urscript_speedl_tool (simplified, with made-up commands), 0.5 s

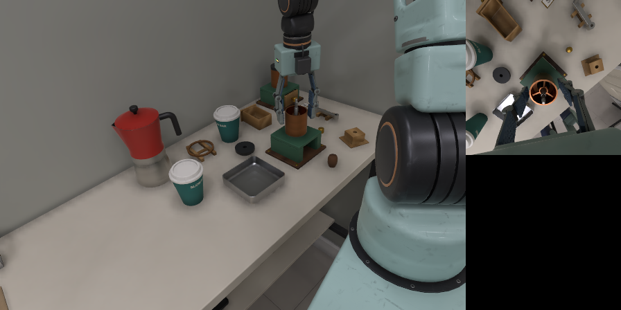R 125 420 732, 0 100 0, 98 0 18, 72. Base. Camera 543, -6 59 80, 99 10 0

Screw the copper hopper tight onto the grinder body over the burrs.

speedl(in_tool([0.000, 0.000, 0.000, 0.02, 0.00, -0.01]), a=5)
rq_move(194)
set_base([0.000, 0.000, 0.000])
